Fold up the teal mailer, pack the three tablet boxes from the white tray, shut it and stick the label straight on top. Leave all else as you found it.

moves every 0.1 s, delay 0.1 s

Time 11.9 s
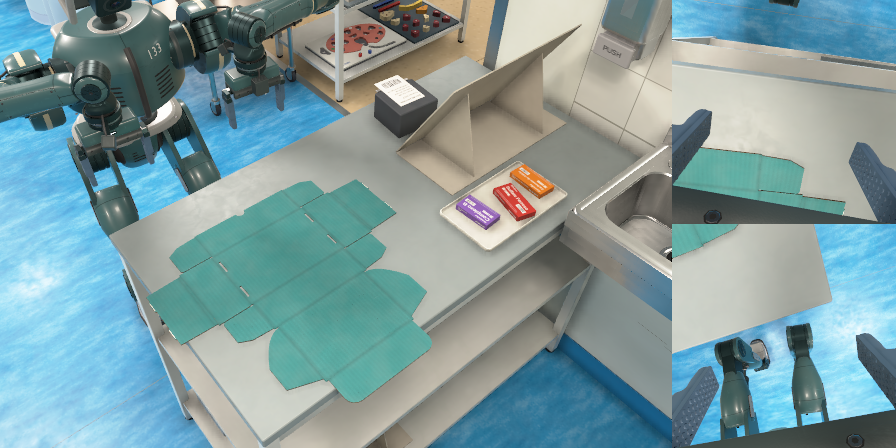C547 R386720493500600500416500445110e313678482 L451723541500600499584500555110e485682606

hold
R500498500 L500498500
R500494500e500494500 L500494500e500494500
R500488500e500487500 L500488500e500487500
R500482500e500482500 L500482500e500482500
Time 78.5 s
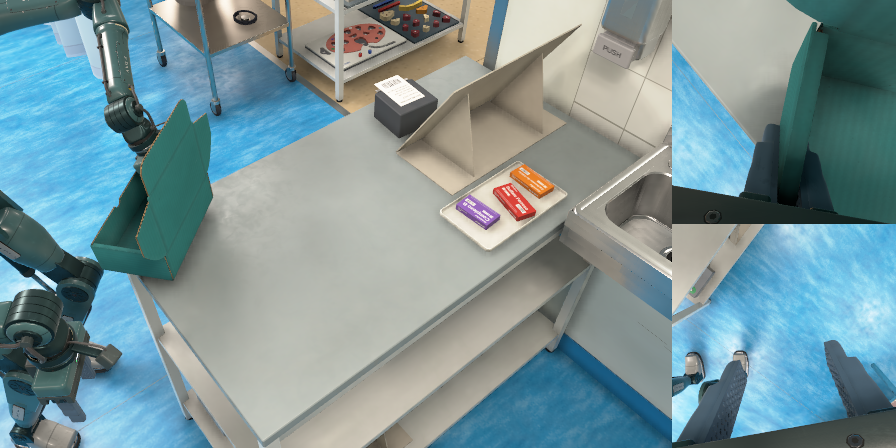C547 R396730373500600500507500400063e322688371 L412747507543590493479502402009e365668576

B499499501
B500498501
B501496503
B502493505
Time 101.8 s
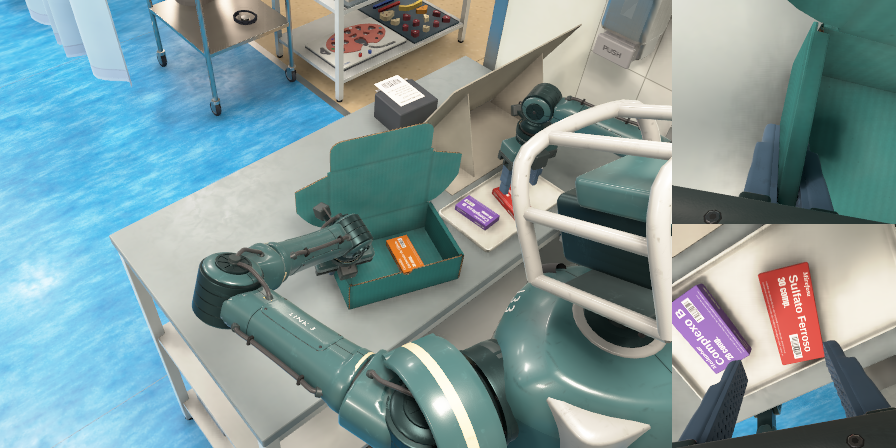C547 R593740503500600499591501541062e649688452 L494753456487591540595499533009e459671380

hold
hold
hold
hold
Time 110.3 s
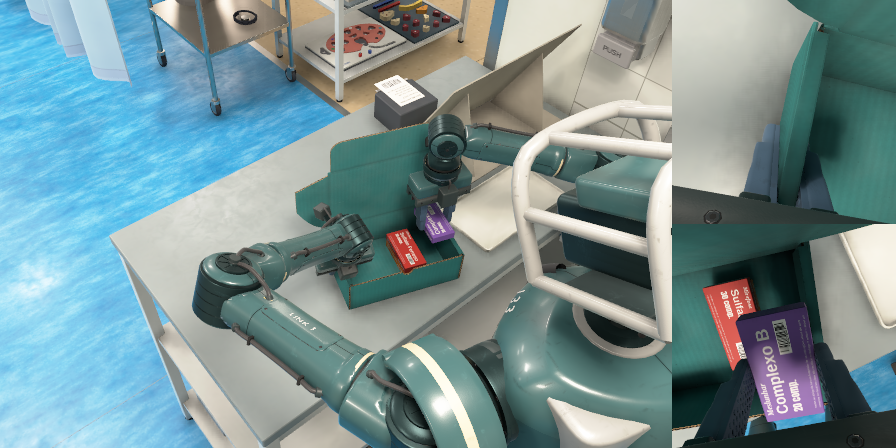C547 R536733463501600500594499535047e609690454 L494753456487591540594499533009e459671381

R484524505
R495509503
R500502501
hold
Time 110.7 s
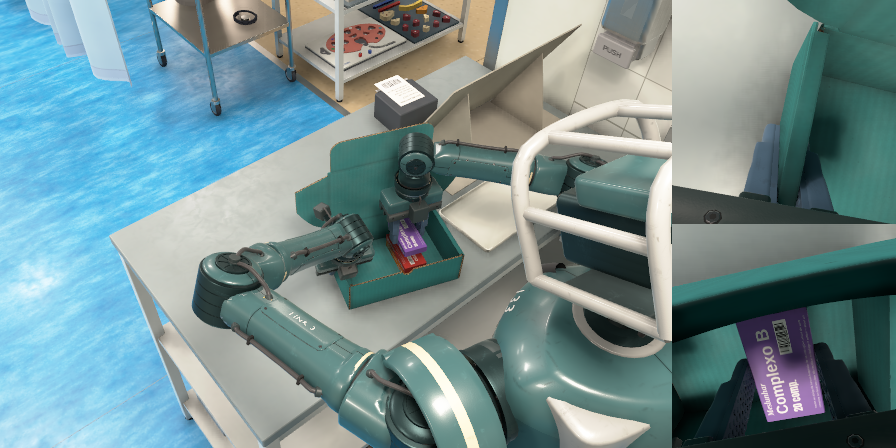C547 R530740464500600500594500535047e605692453 L494753456487591540594499533009e459671380

hold
hold
R501511500
R501521501
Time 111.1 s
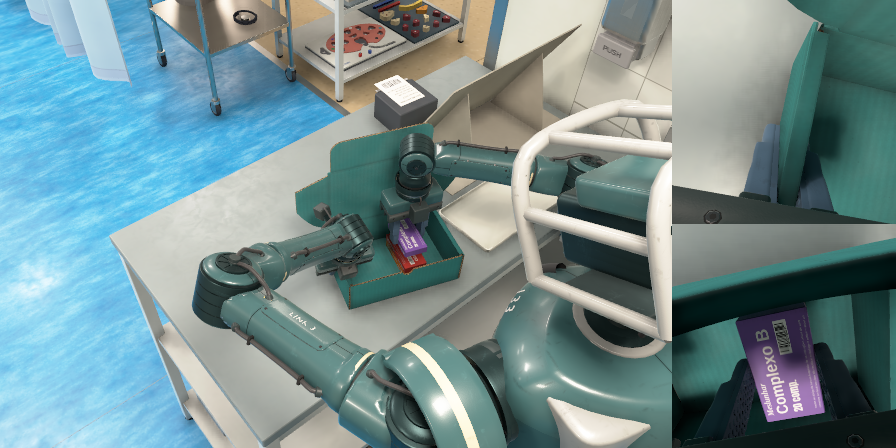C547 R530742464500600500594500535047e605693453 L494753456487591540594499533009e459671380

R501520501
R500511500500500500512
R500505500
hold
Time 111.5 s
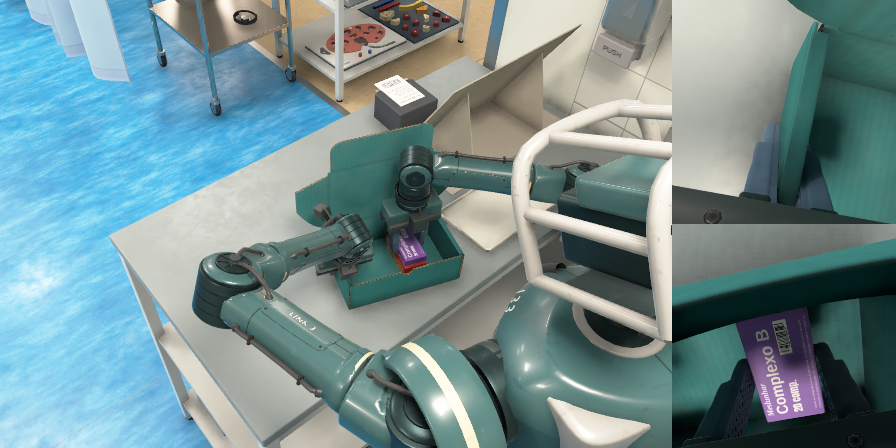C547 R530748464500600500594500535056e605696452 L494753456487591540594499533009e459671380

hold
R499496500
R500479499
R503461498500500500495
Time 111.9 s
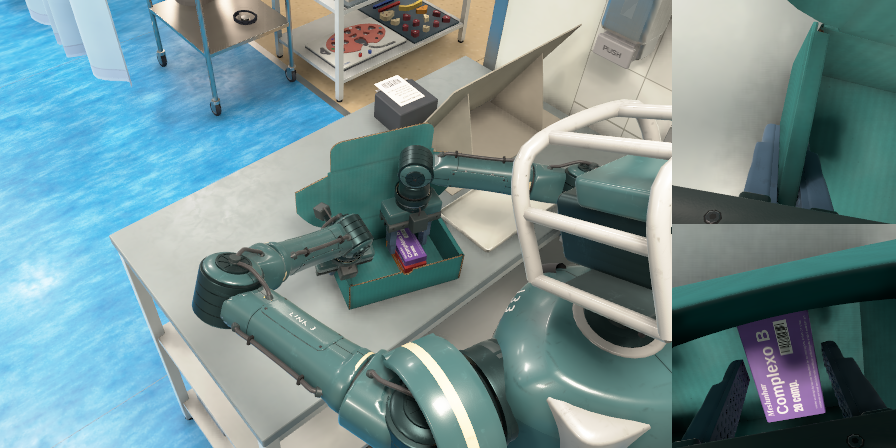C547 R530744464500600500594500535059e605694452 L494753456487591540595499533009e459671380

R519454503e518480510 L498494506
R536456510500500500491e533480512 L496486512
R548465525e542483510 L496480515
R549473535 L496481513
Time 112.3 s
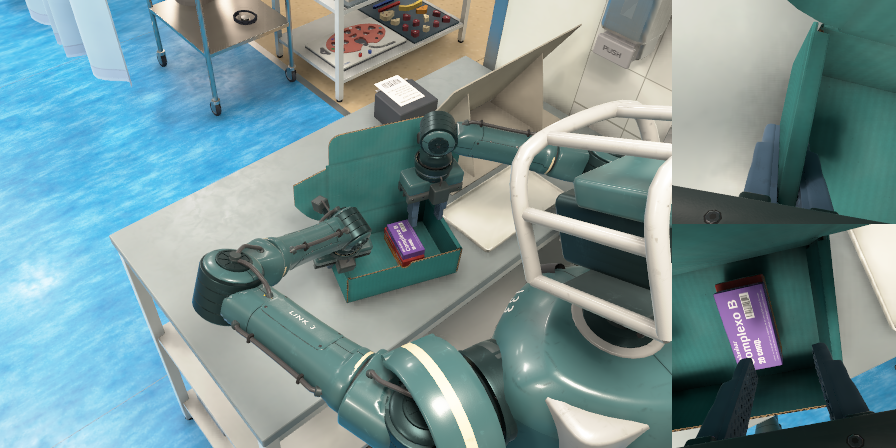C547 R541727467499600501594500535045e613688456 L493749459486590541595500533009e459670381

R532485525 L497488508
R510496509
R501500501
hold
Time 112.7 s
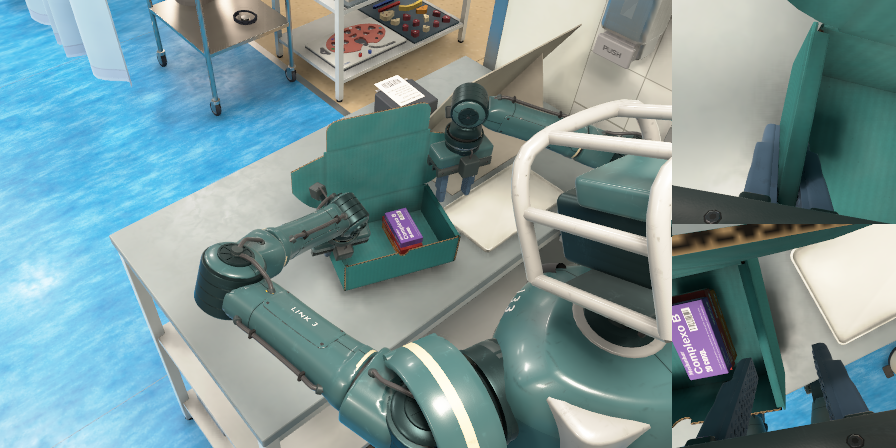C547 R552722476500600500594500535045e624684457 L492745461486590541595500533009e460668382

hold
B499501499
B498504498
B497507496
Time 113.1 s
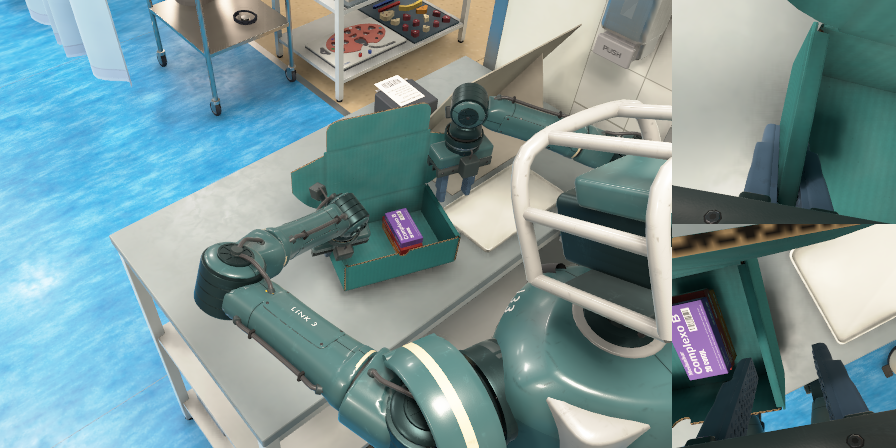C547 R552722475500600500594500534045e623684456 L492745461486590541595500532009e460668381

L500499500 B496509495
B495512494
B494514492
B493517490
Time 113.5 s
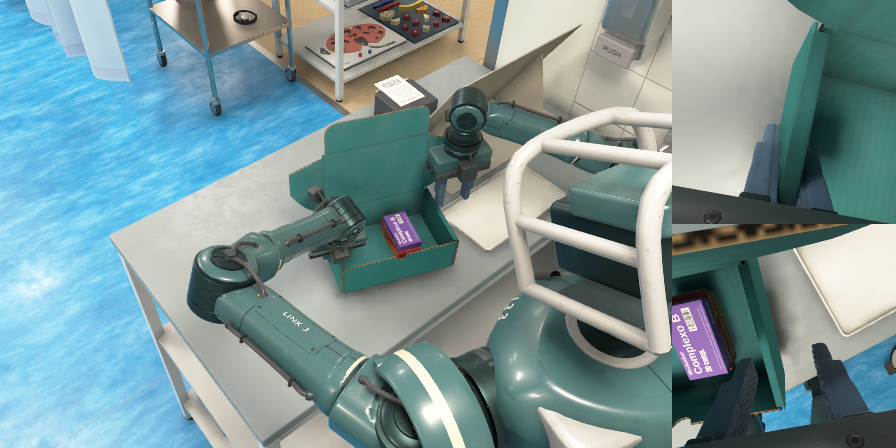C547 R551722472500600500595500533045e622684451 L490745459487590541595500531009e457668380

B491519489
B490521488
B490523486
B489526485
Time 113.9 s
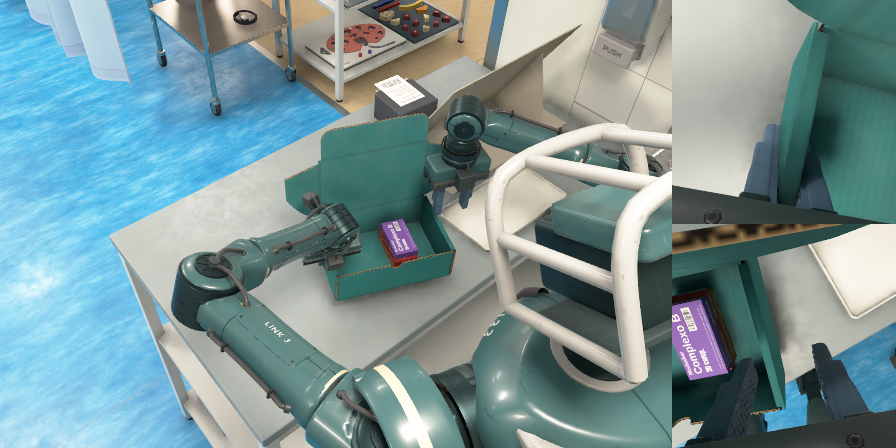C547 R549722465500600500596500529045e619684442 L488745454489590542596500527009e452668377

B488528485
B487530483
B486531482
B486532481
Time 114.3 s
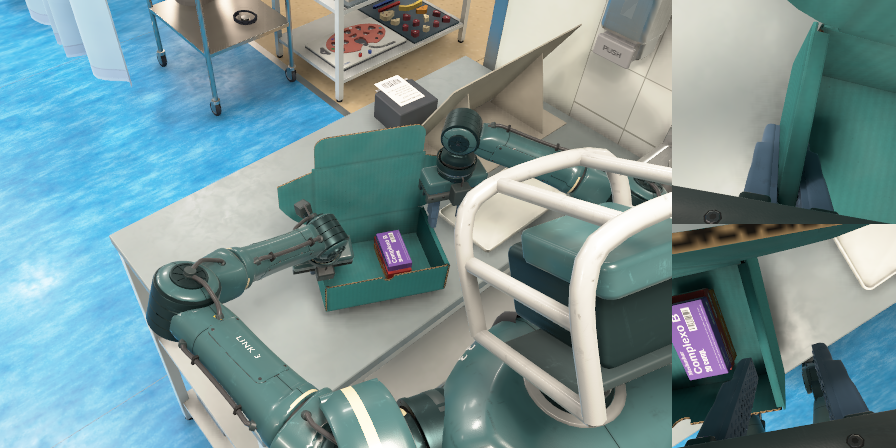C547 R546722456500600500597500524045e615684429 L484745448491590542598500522009e444668372

B485534480
B484536480
B484537479
B484538479
